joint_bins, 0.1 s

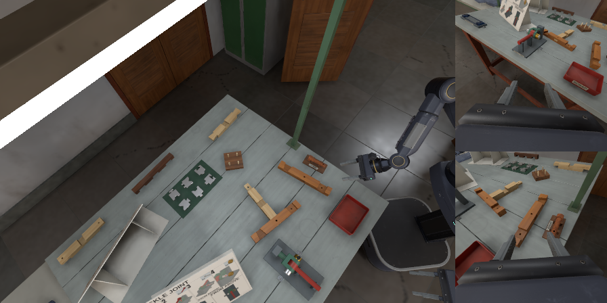R joints 30 45 38 113 44 -49 112, 595 -233 131, 79 -15 -60, -19 -98 -1, 66. L joints 68 33 64 128 36 -20 93, 508 246 180, 79 -21 -57, -26 -97 0, 56. Torso joints 573. Base. Camera 1103 157 1251, 3 -46 -89, -99 11 -8

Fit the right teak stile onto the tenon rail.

120 139 126 114 135 118 130 153 128 128 128 128 128 128 128 130 128 128 128 128
